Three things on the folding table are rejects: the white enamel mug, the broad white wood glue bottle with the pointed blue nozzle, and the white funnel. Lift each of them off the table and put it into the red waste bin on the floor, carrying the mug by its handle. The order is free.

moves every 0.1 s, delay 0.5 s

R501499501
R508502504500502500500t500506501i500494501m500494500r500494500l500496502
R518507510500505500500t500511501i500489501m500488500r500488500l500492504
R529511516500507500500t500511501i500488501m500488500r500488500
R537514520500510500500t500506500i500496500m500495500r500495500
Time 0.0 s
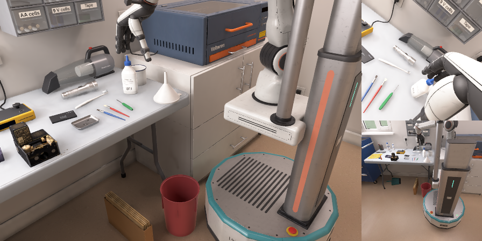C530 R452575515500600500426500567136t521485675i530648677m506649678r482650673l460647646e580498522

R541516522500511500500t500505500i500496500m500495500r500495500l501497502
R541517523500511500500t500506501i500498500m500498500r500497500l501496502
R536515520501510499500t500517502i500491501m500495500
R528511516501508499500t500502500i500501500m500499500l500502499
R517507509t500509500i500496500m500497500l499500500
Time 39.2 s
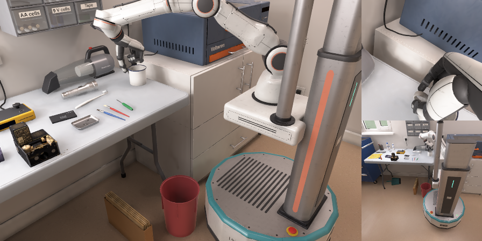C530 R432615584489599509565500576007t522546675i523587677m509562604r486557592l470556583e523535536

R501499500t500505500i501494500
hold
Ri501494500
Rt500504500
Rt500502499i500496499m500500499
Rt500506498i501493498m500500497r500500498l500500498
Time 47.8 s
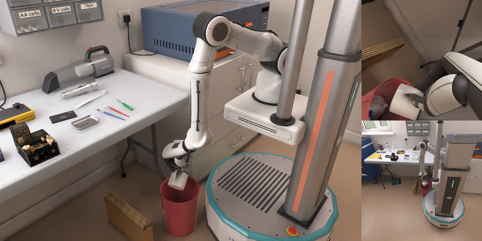C530 R490718508511597522411500545000t522553677i523577678m509562603r486558592l470556583e522552488

R501529500
R500521500
R500517500
R501516500
R501509500
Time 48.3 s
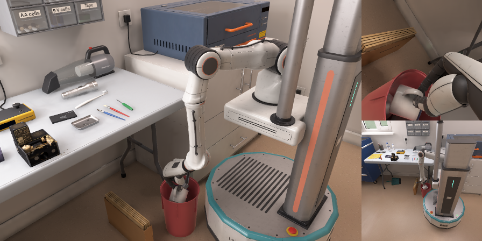C530 R489745509512597522411500545000t522553677i523577678m509562603r486558592l470556583e516578486

R500502500
hold
hold
hold
Rt500501500i500499500
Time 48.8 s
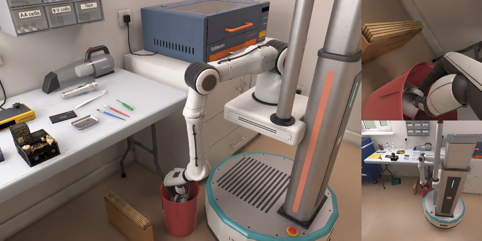C530 R489758509511597522411500545000t522553677i523577678m509562603r486558592l470556583e516592485

Rt500499500i500501500
Rt500498500i500501500
Rt500497500i500502500
Rt500497500i500503500
Rt500495500i499507500
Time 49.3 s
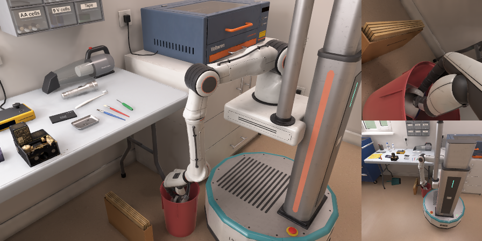C530 R489759509511597522411500545000t522553677i523577678m509562603r486558592l470556583e516592485

Rt500491500i498513499m500500501r500500501l500500501
Rt500487500i498518499m500500502
Rt500486499i499516499
Rt500491499i500509500
hold
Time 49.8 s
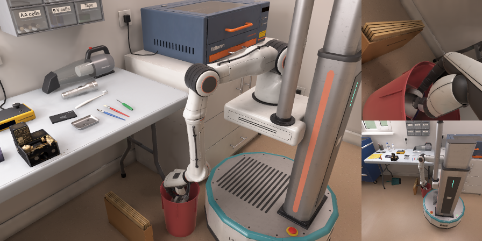C530 R489759509511597522411500545000t522550677i523580679m509562603r486558592l470556583e516592485

Rt500499500
Rr500499501
R500497500
R500486500
R500473500
